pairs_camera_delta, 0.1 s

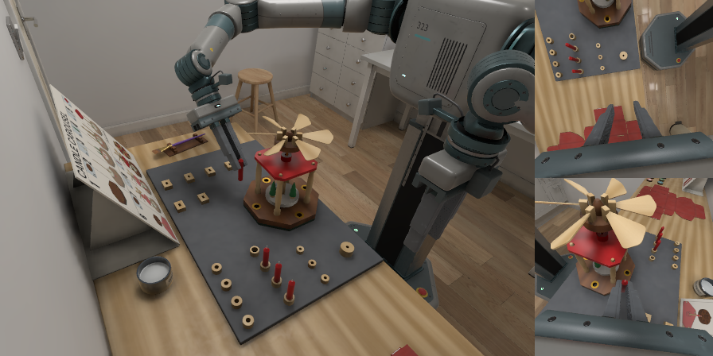R -73 -36 842, 42 90 15, -68 42 -60, 11. L 259 96 544, -6 78 62, 85 -28 45, 45. Base. Camera 622, 6 -78 -62

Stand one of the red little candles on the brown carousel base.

R: position x=+38 y=-27 z=+43 rotation rx=+0.1 ry=+0.0 rz=-0.5 grip=-11 | L: position x=+0 y=+0 z=+0 | base forward=+0 left=+0 turn_left=+0.0
